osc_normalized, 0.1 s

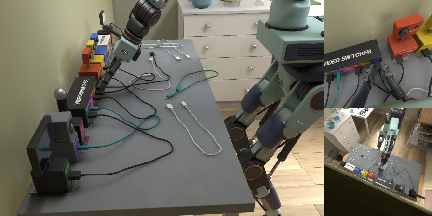R 694 140 852, 57 0 -82, 0 -100 0, 20. Base. Camera 516 1093 1313, -2 -86 -51, -100 3 -2

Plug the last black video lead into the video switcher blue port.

[0.000, 0.000, 0.000, 0.000, 0.000, 0.000, 0.52, 0.000, 0.000, 0.000]
